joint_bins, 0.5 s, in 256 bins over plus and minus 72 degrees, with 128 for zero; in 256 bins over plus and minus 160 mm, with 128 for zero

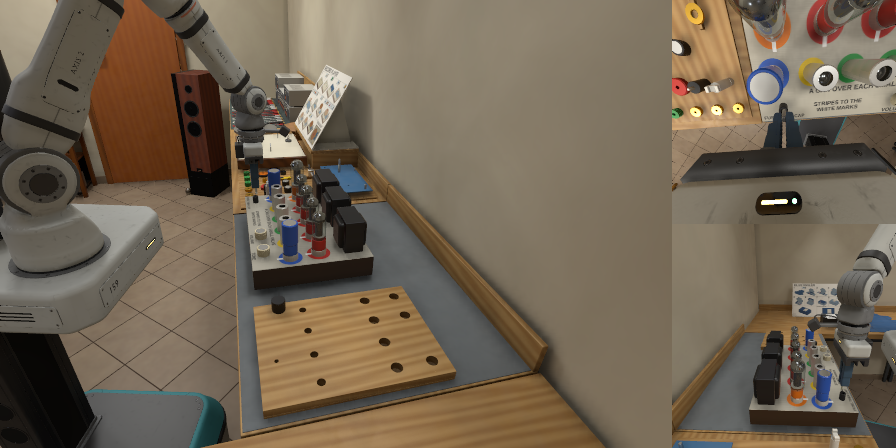R joints -50 27 115 0 38 35, 361 365 123, 0 0 -100, 26 -97 0, 5. Torso joints 507. Base. Camera 589 -606 532, 0 88 -48, 100 2 3

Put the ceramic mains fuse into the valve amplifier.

128 129 129 128 126 128 13 128 128 128 128
